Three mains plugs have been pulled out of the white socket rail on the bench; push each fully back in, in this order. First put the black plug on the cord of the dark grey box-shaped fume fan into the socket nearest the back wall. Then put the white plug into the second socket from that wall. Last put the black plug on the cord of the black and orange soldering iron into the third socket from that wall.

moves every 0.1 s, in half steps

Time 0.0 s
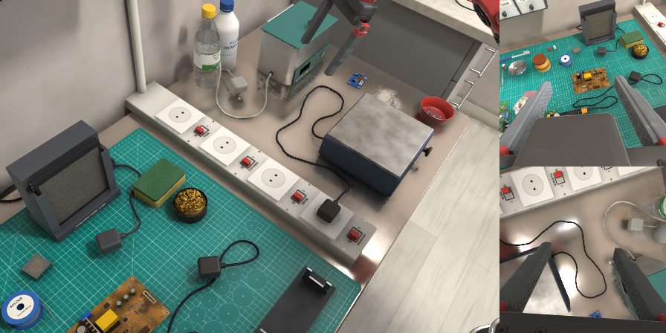C551 R547630425470595497453488588080e609577402 L497605271444558560575504566080e577591223

R503496499 L503498499
R500496500502500501500
R496498503504500502500
R490504506509498504500
R482508514515496510500
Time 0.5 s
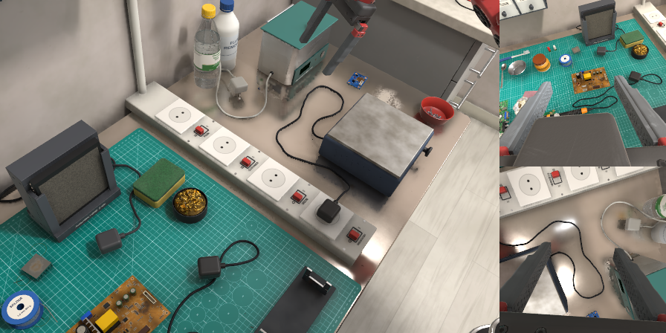C551 R546630426469595500453485587080e609577402 L497605271444558560575504566080e577591223

R475510519524492514500
R467512522531490519500
R455510523538486523500
R447506516542482527500
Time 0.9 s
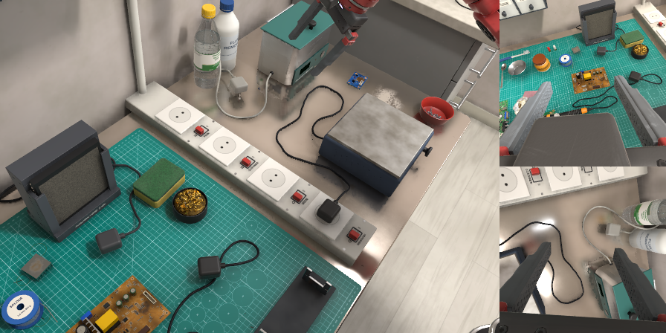C551 R540632430459590513451467580080e611581400 L497605271444558560575504566080e577591223

R437498507549476533500
R432492493554470535500
R428480478559462538500
R434474467564456538500
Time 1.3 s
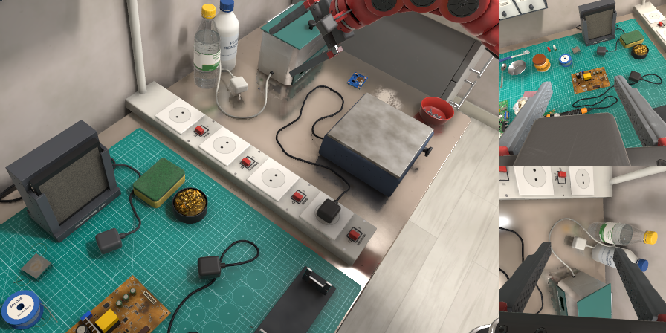C551 R529631429441576528448438558080e616587394 L497605271444558560575504566080e577591223

R442464460574450536500e551544456
R454456453584444533500e553550455
R464448447596440527500e556550454
R476446435603438522500e557546457
